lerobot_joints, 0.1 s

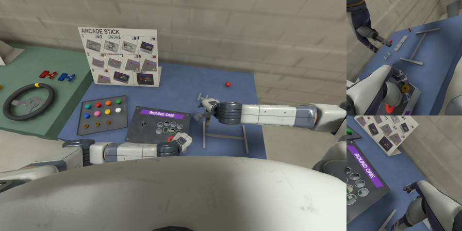R joints 56 59 -93 133 18 -70 80, 412 -174 163, 0 0 -100, 99 14 0, 95, tips 15 -9 124, 23 101 126, 6 102 126, -10 40 66, -21 39 60. L joints 29 22 -92 121 -2 -75 56, 273 -67 81, 0 0 -100, -74 67 -1, 17, tips 15 -31 124, 24 -63 125, 6 -64 125, -10 -43 56, -22 -42 51. Torso joints 776. Base. Head -3 62. Camera 114 -3 728, 47 -2 -88, -5 -100 0
{"right_j1.pos": 56.2, "right_j2.pos": 58.7, "right_j3.pos": -92.9, "right_j4.pos": 132.9, "right_j5.pos": 18.3, "right_j6.pos": -69.8, "right_j7.pos": 80.1, "right_grip.pos": 99, "right_thumb_x.pos": 15.1, "right_thumb_y.pos": -8.7, "right_thumb_z.pos": 124.1, "right_index_x.pos": 23.2, "right_index_y.pos": 100.5, "right_index_z.pos": 126.0, "right_middle_x.pos": 6.4, "right_middle_y.pos": 102.0, "right_middle_z.pos": 125.5, "right_ring_x.pos": -9.6, "right_ring_y.pos": 40.1, "right_ring_z.pos": 65.7, "right_little_x.pos": -21.4, "right_little_y.pos": 39.3, "right_little_z.pos": 59.8, "left_j1.pos": 29.3, "left_j2.pos": 22.1, "left_j3.pos": -91.9, "left_j4.pos": 120.9, "left_j5.pos": -1.6, "left_j6.pos": -74.9, "left_j7.pos": 56.1, "left_grip.pos": 18, "left_thumb_x.pos": 14.6, "left_thumb_y.pos": -31.2, "left_thumb_z.pos": 123.9, "left_index_x.pos": 24.0, "left_index_y.pos": -62.8, "left_index_z.pos": 125.2, "left_middle_x.pos": 6.2, "left_middle_y.pos": -64.4, "left_middle_z.pos": 125.1, "left_ring_x.pos": -10.3, "left_ring_y.pos": -43.1, "left_ring_z.pos": 56.1, "left_little_x.pos": -22.0, "left_little_y.pos": -42.0, "left_little_z.pos": 50.8, "t1.pos": 776.1, "forward.pos": 0.0, "left.pos": 0.0, "turn_left.pos": 0.0, "pan.pos": -2.9, "tilt.pos": 61.9}

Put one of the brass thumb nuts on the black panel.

{"right_j1.pos": 56.3, "right_j2.pos": 58.6, "right_j3.pos": -92.9, "right_j4.pos": 132.9, "right_j5.pos": 18.3, "right_j6.pos": -70.0, "right_j7.pos": 80.1, "right_grip.pos": 99, "right_thumb_x.pos": 15.2, "right_thumb_y.pos": -8.2, "right_thumb_z.pos": 124.5, "right_index_x.pos": 23.3, "right_index_y.pos": 102.3, "right_index_z.pos": 126.1, "right_middle_x.pos": 6.4, "right_middle_y.pos": 102.2, "right_middle_z.pos": 125.5, "right_ring_x.pos": -9.7, "right_ring_y.pos": 40.0, "right_ring_z.pos": 65.6, "right_little_x.pos": -21.1, "right_little_y.pos": 39.3, "right_little_z.pos": 59.5, "left_j1.pos": 29.2, "left_j2.pos": 22.2, "left_j3.pos": -91.9, "left_j4.pos": 120.8, "left_j5.pos": -1.7, "left_j6.pos": -74.7, "left_j7.pos": 56.1, "left_grip.pos": 3, "left_thumb_x.pos": 16.6, "left_thumb_y.pos": -41.0, "left_thumb_z.pos": 120.9, "left_index_x.pos": 23.2, "left_index_y.pos": -58.2, "left_index_z.pos": 124.0, "left_middle_x.pos": 6.1, "left_middle_y.pos": -60.0, "left_middle_z.pos": 123.6, "left_ring_x.pos": -10.6, "left_ring_y.pos": -42.6, "left_ring_z.pos": 55.9, "left_little_x.pos": -21.6, "left_little_y.pos": -42.0, "left_little_z.pos": 50.7, "t1.pos": 776.0, "forward.pos": 0.0, "left.pos": -0.1, "turn_left.pos": 0.0, "pan.pos": -2.9, "tilt.pos": 61.9}
